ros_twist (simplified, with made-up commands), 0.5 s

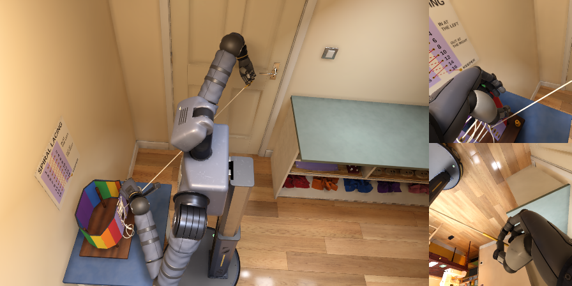R -179 -588 524, -47 82 -32, -11 -41 -91, 0, tips 18 38 106, 19 52 108, 7 44 65, -10 43 58, -22 41 52. L 336 -66 310, -3 -45 -89, -75 60 -28, 27, tips 15 -26 124, 21 -68 125, 4 -67 125, -12 -68 122, -28 -70 109. Base. Camera 46 649 1600, -4 -61 -79, -100 -3 7

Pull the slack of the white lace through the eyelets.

right_twist: {linear: {x: -0.150, y: -0.147, z: 0.138}, angular: {x: -0.34, y: -0.27, z: 0.21}}
right_gripper: {position: 0.000}
right_thumb: {thumb_x: 0.000, thumb_y: 0.000, thumb_z: 0.000}
right_index: {index_x: 0.000, index_y: 0.000, index_z: 0.000}
right_middle: {middle_x: 0.000, middle_y: 0.000, middle_z: 0.000}
right_ring: {ring_x: 0.000, ring_y: 0.000, ring_z: 0.000}
right_little: {little_x: 0.000, little_y: 0.000, little_z: 0.000}
left_twist: {linear: {x: -0.011, y: -0.023, z: -0.107}, angular: {x: 0.00, y: 0.00, z: 0.00}}
left_gripper: {position: 0.027}
left_thumb: {thumb_x: 0.000, thumb_y: 0.000, thumb_z: 0.000}
left_index: {index_x: 0.000, index_y: 0.000, index_z: 0.000}
left_middle: {middle_x: 0.000, middle_y: 0.000, middle_z: 0.000}
left_ring: {ring_x: 0.000, ring_y: 0.000, ring_z: 0.000}
left_little: {little_x: 0.000, little_y: 0.000, little_z: 0.000}
cmd_vel: {linear: {x: 0.000, y: 0.000}, angular: {z: 0.000}}
